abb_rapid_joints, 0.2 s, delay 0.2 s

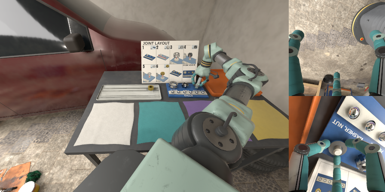R joints 102 105 -95 62 -134 116 59, 157 -790 30, 0 0 -100, 78 63 0, 39, tips 0 -25 147, 24 15 146, -24 14 147. L joints -13 113 25 122 -98 105 -84, 336 391 171, 0 0 -100, 0 -100 0, 142, tips 0 82 147, 71 -41 147, -71 -41 147. Torso joints 241. Base. Head -52 42. Camera 74 -67 483, 46 -58 -67, -79 -62 0
T_ROB_R: MoveAbsJ [102.1,105.2,-95.0,61.7,-134.5,116.0,58.8], vmax, fine, tool0;
T_ROB_R: g_MoveTo 38.6;
T_ROB_R: Set_thumb [0.0,-25.4,146.6];
T_ROB_R: Set_index [24.4,14.9,145.9];
T_ROB_R: Set_middle [-24.0,14.1,146.6];
T_ROB_L: MoveAbsJ [-13.2,113.2,25.1,122.3,-98.2,104.7,-83.6], vmax, fine, tool0;
T_ROB_L: g_MoveTo 142.1;
T_ROB_L: Set_thumb [0.0,82.0,146.6];
T_ROB_L: Set_index [71.1,-41.0,146.5];
T_ROB_L: Set_middle [-71.1,-41.0,146.5];
Set_torso [240.6];
Set_base [0.0,0.0,0.0];
Set_head [-51.9,42.0];

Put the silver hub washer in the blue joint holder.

T_ROB_R: MoveAbsJ [102.1,105.2,-94.9,61.7,-134.5,116.0,58.8], vmax, fine, tool0;
T_ROB_R: g_MoveTo 48.1;
T_ROB_R: Set_thumb [0.0,-32.0,146.8];
T_ROB_R: Set_index [29.6,17.7,146.1];
T_ROB_R: Set_middle [-28.2,16.8,146.8];
